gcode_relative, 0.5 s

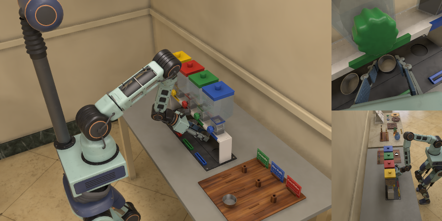R 577 137 791, 74 -21 -64, -27 -96 0, 56. Base. Camera -153 -1119 1945, 32 76 -57, 89 -44 -8

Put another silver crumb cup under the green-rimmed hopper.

G91 G1 X-0.5 Y0.2 Z-4.8 A0.0 B0.0 C0.0 S53.0
